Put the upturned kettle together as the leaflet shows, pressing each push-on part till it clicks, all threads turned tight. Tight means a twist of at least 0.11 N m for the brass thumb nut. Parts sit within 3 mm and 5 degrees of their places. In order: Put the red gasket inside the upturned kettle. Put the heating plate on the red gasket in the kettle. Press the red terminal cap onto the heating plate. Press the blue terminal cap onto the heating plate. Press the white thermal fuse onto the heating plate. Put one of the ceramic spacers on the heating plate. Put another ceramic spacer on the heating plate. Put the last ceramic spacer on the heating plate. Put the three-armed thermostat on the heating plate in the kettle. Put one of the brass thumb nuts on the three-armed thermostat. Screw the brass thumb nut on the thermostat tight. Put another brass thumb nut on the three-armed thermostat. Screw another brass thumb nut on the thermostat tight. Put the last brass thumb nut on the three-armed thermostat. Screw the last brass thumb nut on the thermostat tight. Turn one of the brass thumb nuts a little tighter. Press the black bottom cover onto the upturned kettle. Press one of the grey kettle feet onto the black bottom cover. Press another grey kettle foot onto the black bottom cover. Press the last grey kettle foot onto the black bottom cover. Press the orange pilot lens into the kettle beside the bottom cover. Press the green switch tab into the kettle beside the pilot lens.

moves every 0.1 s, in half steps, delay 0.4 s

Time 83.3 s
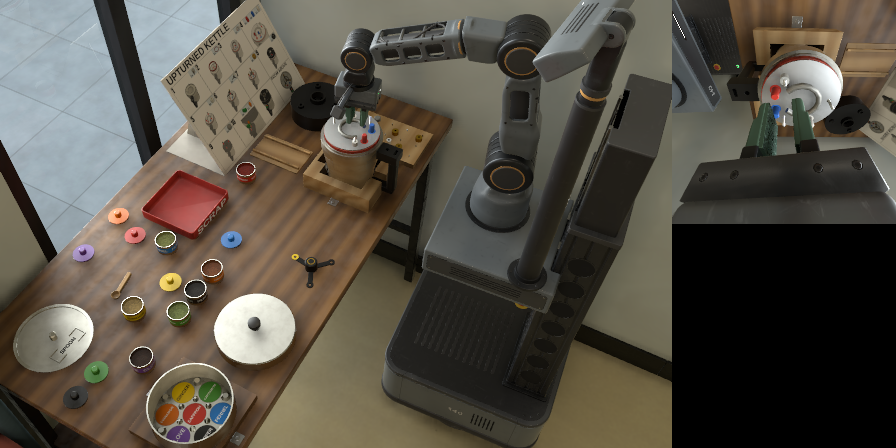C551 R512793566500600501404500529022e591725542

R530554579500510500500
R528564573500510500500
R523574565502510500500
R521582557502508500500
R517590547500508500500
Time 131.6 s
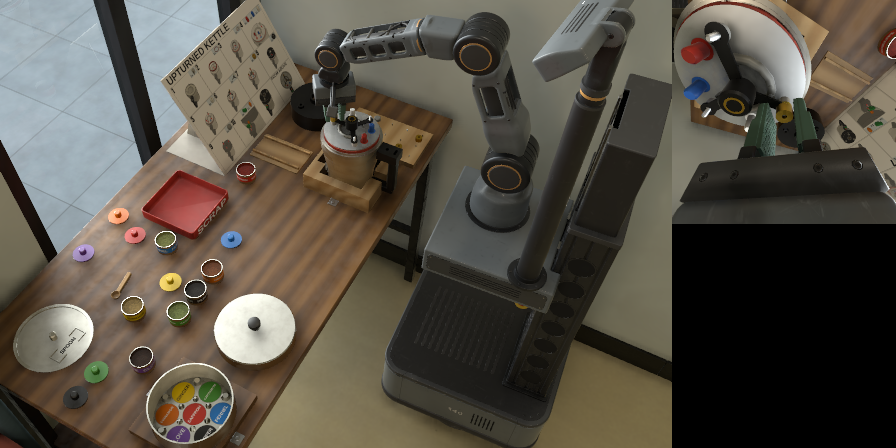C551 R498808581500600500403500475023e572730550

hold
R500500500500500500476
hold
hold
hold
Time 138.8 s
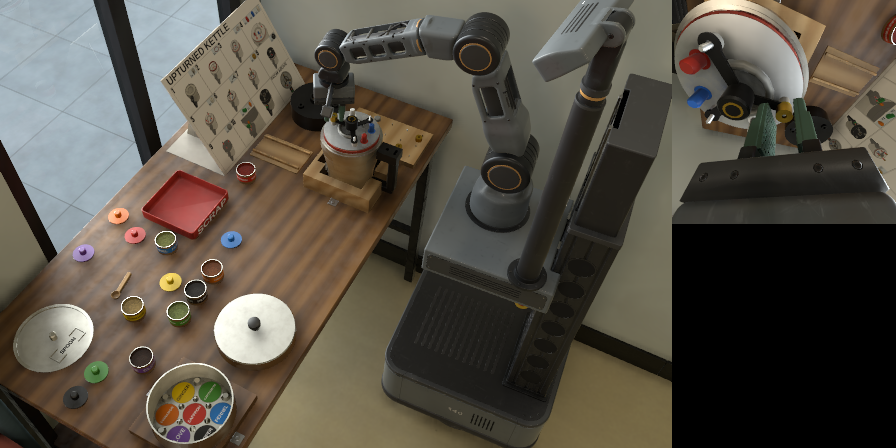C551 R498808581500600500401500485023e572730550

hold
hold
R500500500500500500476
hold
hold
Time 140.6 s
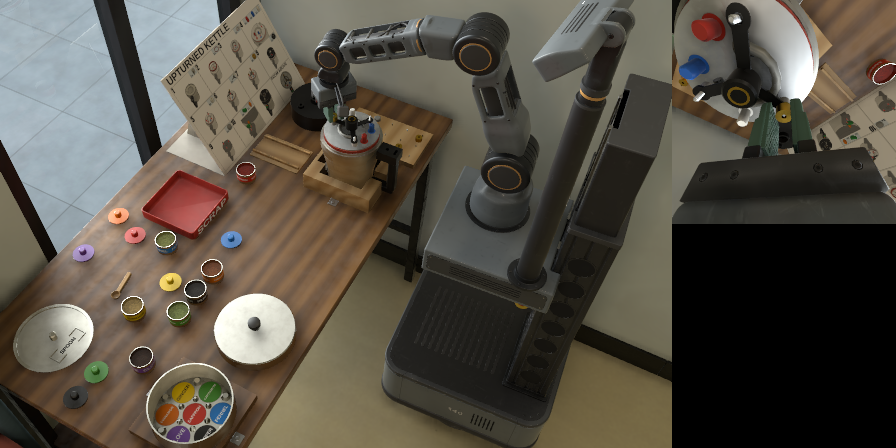C551 R498808581500600500405500470017e572730550

R502500500500610500500
R500500500500610500500
R500500500500610500500
R500500500500610500500
R500500500500610500500
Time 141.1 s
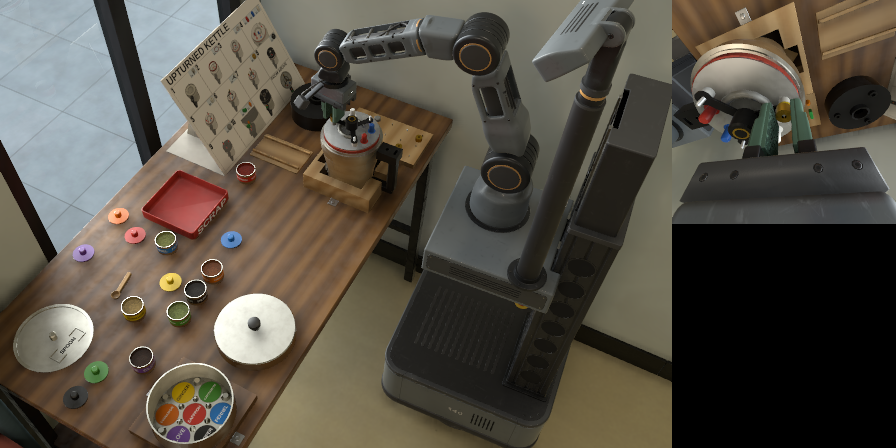C551 R498808581500600500426500567017e572730550

R500500500500608500500
R500500500500608500500
R500500500500610500500
R500500500500610500500
R500500500500610500500
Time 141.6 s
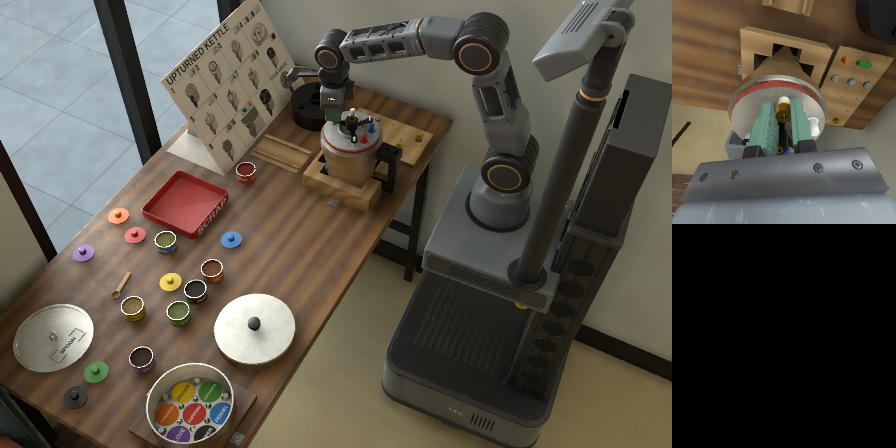C551 R498808581500600500521500598017e572730551

R500500500500610500500
R500500500500610500500
R500500500500610500500
R500500500500608500500
R500500500500608500500
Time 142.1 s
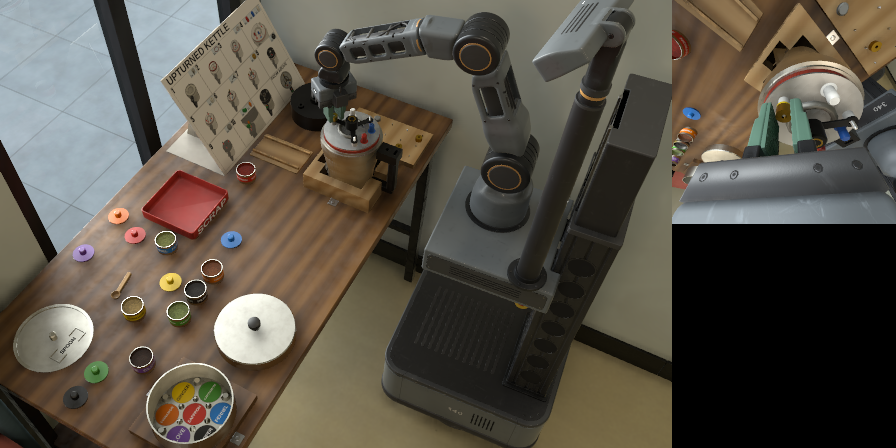C551 R498808581500600500595500531017e572730551

R500500500500610500500
R500500500500610500500
R500500500500610500500
R500500500500610500500
R500500500500602500510
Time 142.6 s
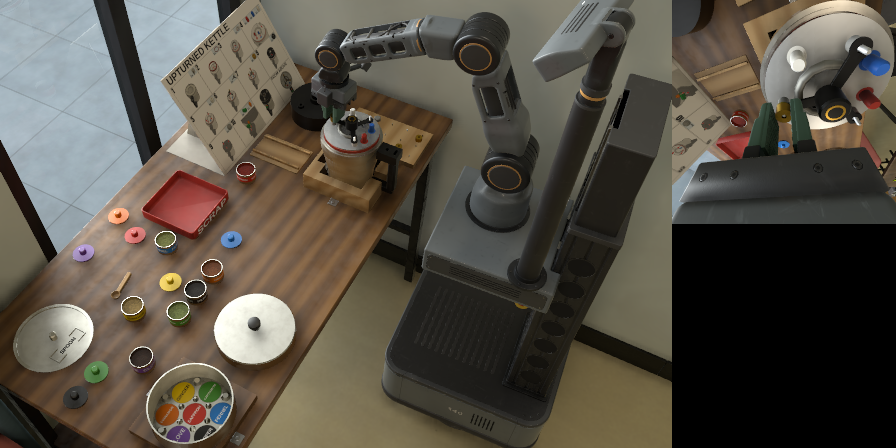C551 R498808581500600500575500434017e572730550

R500500500500562500506
R500500500500522500500
hold
hold
hold
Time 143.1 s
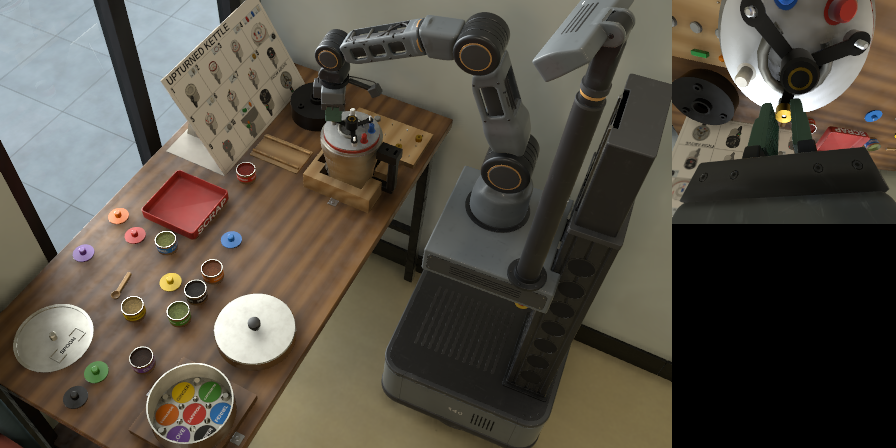C551 R498808581500600500487500401017e572730550

R500500500500492500500
R500500500500454500500
R500500500500412500500
R500500500500394500500
R500500500500390500500
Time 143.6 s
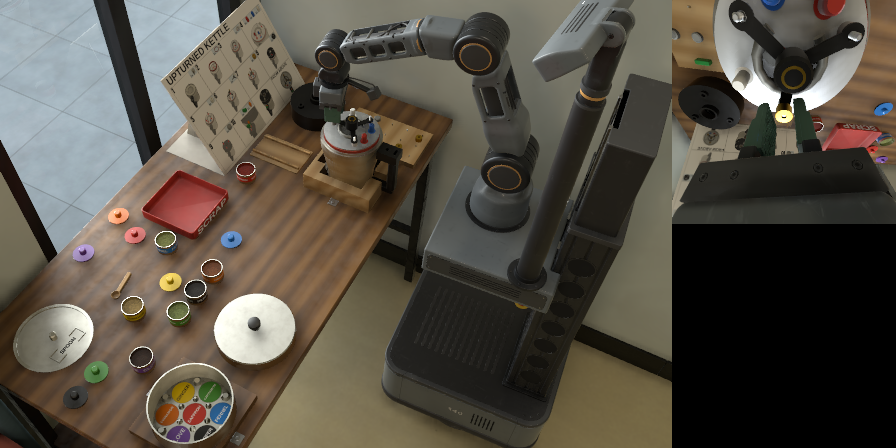C551 R498808581500600500484500401023e572730550

R500500500500390500500
R500500500500390500500
R500498500500390500500
R500498500500390500500
R500500500500392500500
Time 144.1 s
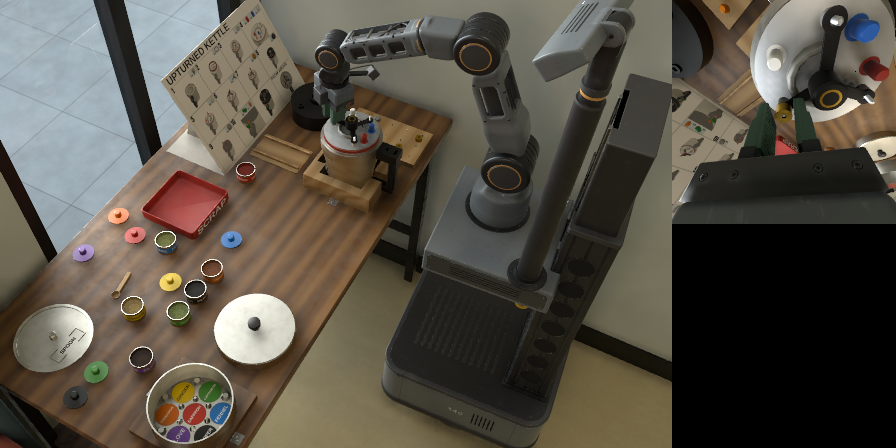C551 R498808581500600500564500423023e572730550

R500500500500392500500
R500500500500390500500
R500500500500390500500
R500500500500390498500
R500500500500390498500
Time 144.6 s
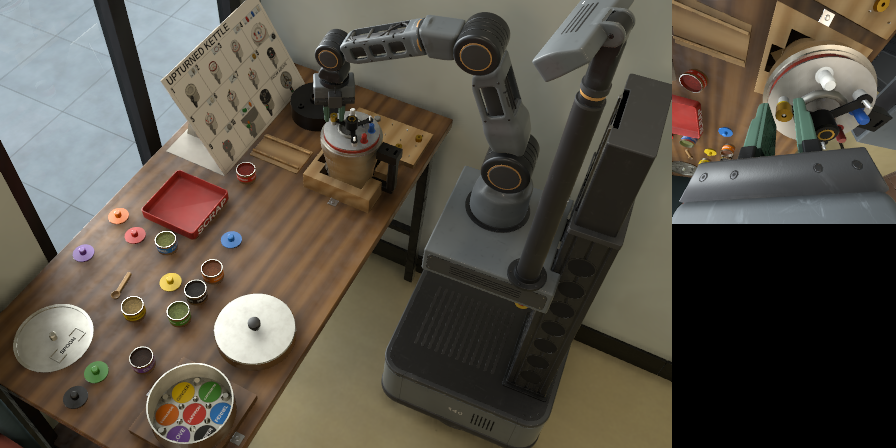C551 R498808581500600500599500517023e572730550

R500500500500390500500
R500500500500392500500
R500500500500390500500
R500500500500390500500
R500500500500392500500
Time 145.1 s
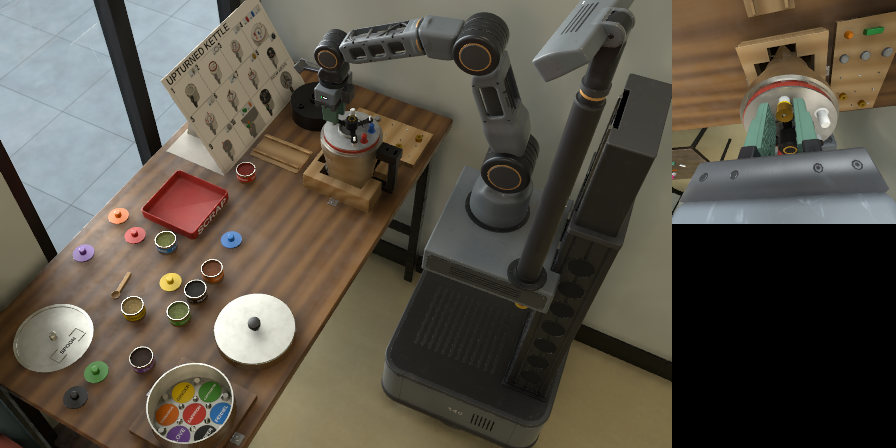C551 R498808581501600500535500594023e572730550

R500500500500392500500
R500500500500390500500
R500500500500390500500
R500498502500390500500
R500498502500398500500
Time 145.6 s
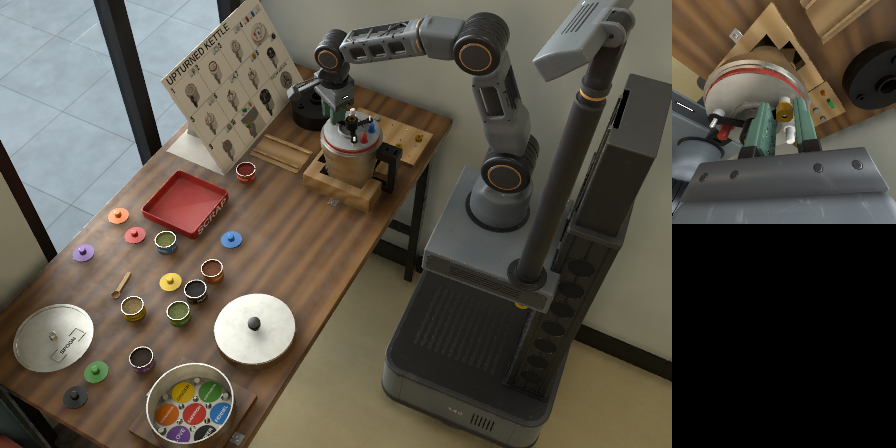C551 R498808581500600500437500578023e572730550

R500500500500436500500
hold
hold
R502500500500500500476
hold
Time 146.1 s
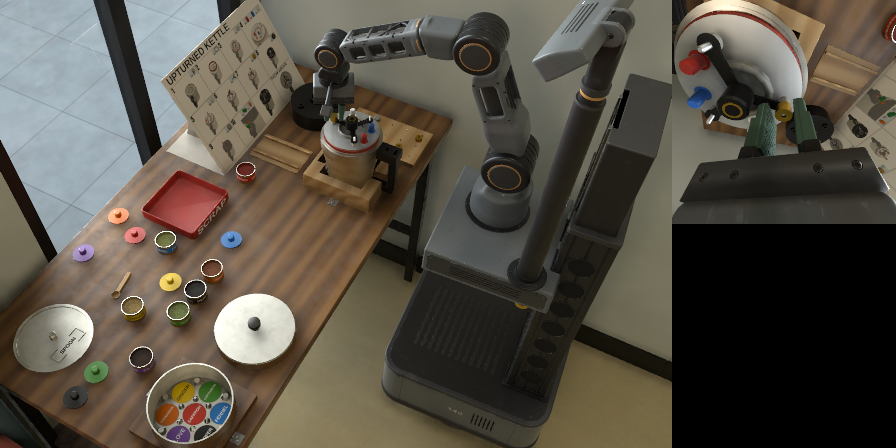C551 R498808581500600500400500491023e572730550

R500500500
hold
hold
hold
hold
hold
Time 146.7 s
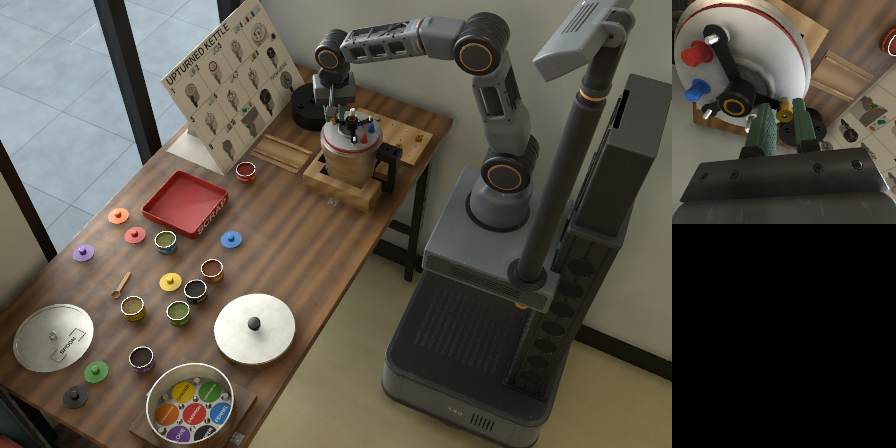C551 R498808581500600500401500487018e572730550

R500500500500544500500
R500500500500588500500
R500500500500604500500
R500500500500604500500
R500500500500604500500
R500500500500604500500
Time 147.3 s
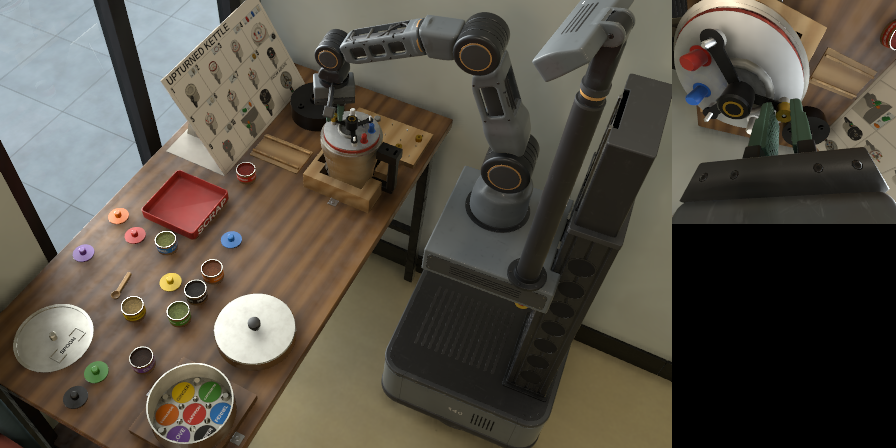C551 R498808581500600500400500501017e572730550

R500500500500606500500
R500500500500606500500
R500500500500604500500
R500500500500604500500
R500500500500604500500
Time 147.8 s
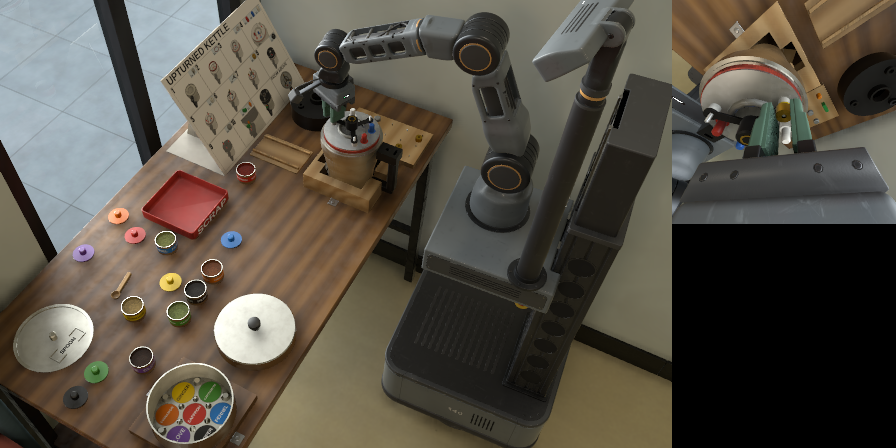C551 R498808581500600500445500584017e572730550

R500500498500604500500
R500500498500604500500
R500500500500606500500
R500500500500606500500
R500500500500606500500
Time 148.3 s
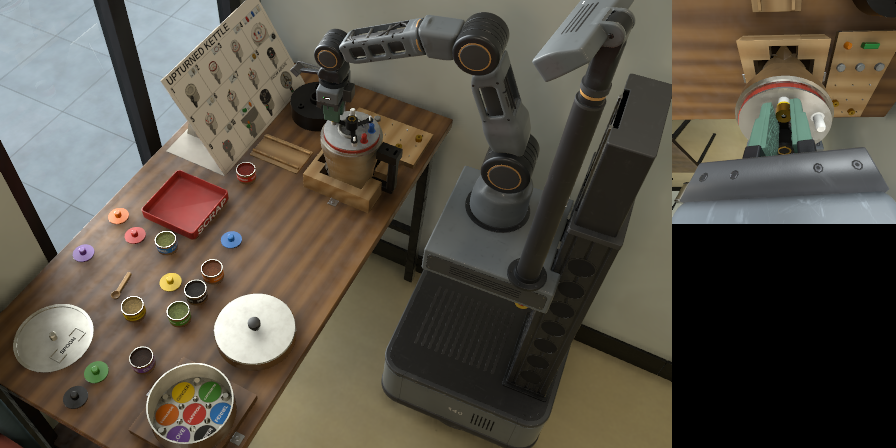C551 R498808581500600500541500591017e572730551

R500500500500606500500
R498500500500600500500
R498500500500562500500
R498500500500522500500
R500500500
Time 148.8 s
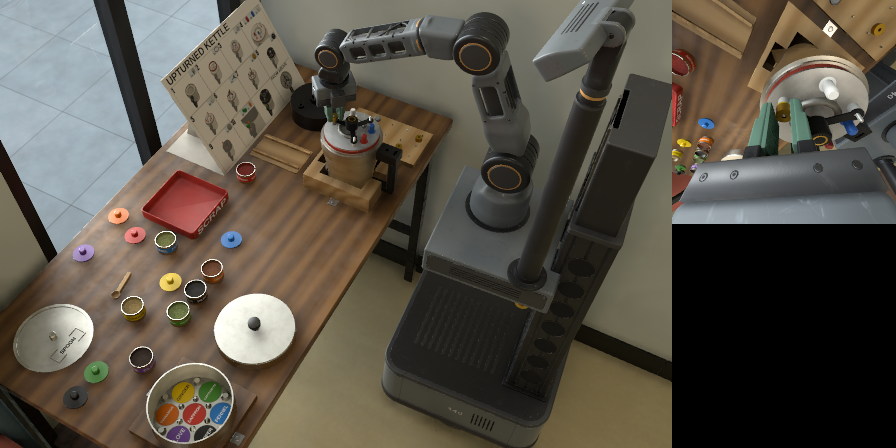C551 R498808581500600500599500517017e572730551

hold
R500500500500504500500
R500500500500522500500
R500500500500542500500
R500500500500552500500
